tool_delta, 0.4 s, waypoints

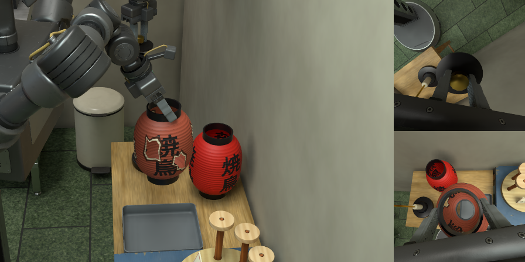R -32 770 1271, 48 86 19, 37 0 -93, 76. L -132 830 1768, 0 100 0, 64 0 77, 31. Camera 1137, 3 55 84, 100 -6 0

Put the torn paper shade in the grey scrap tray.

R444550565493500510499 L500500500500500500470
